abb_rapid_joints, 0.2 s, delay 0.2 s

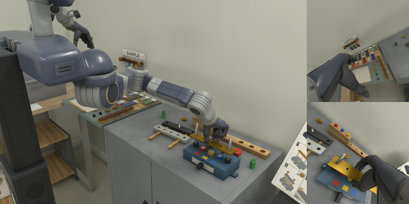R joints -26 78 98 104 -39 -80 -85, 485 -345 1003, 0 0 -100, 100 1 0, 34, tips 16 22 124, 24 71 125, 6 71 125, -10 43 56, -22 42 51. L joints 88 98 -31 118 98 -112 48, 323 330 1303, 0 -1 -100, -97 -26 0, 96, tips 15 12 123, 21 -106 124, 4 -106 125, -13 -107 122, -28 -104 102. Torso joints 672. Base. Camera -254 -840 1555, 61 69 -40, 74 -67 -2
T_ROB_R: MoveAbsJ [-25.7,78.0,98.4,104.2,-39.4,-80.4,-85.5], vmax, fine, tool0;
T_ROB_R: g_MoveTo 33.8;
T_ROB_R: Set_thumb [15.8,22.3,124.4];
T_ROB_R: Set_index [24.0,71.0,125.2];
T_ROB_R: Set_middle [6.4,71.1,125.2];
T_ROB_R: Set_ring [-9.9,43.3,55.6];
T_ROB_R: Set_little [-21.8,42.2,50.7];
T_ROB_L: MoveAbsJ [87.7,98.1,-31.2,118.2,98.4,-112.4,48.3], vmax, fine, tool0;
T_ROB_L: g_MoveTo 96.0;
T_ROB_L: Set_thumb [15.0,12.0,123.1];
T_ROB_L: Set_index [21.1,-105.7,124.2];
T_ROB_L: Set_middle [4.0,-106.2,125.3];
T_ROB_L: Set_ring [-12.5,-106.9,121.5];
T_ROB_L: Set_little [-28.1,-104.4,102.2];
Set_torso [671.9];
Set_base [0.0,0.0,0.0];

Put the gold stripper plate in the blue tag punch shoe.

T_ROB_R: MoveAbsJ [-25.9,74.8,102.4,102.2,-34.9,-77.3,-87.2], vmax, fine, tool0;
T_ROB_R: g_MoveTo 18.9;
T_ROB_R: Set_thumb [18.4,57.1,111.4];
T_ROB_R: Set_index [21.8,52.3,120.0];
T_ROB_R: Set_middle [5.6,53.4,118.2];
T_ROB_R: Set_ring [-10.0,43.5,55.4];
T_ROB_R: Set_little [-21.1,41.3,51.3];
T_ROB_L: MoveAbsJ [87.8,97.9,-31.3,118.4,98.4,-112.4,48.2], vmax, fine, tool0;
Set_torso [672.8];
Set_base [0.0,-0.1,0.0];
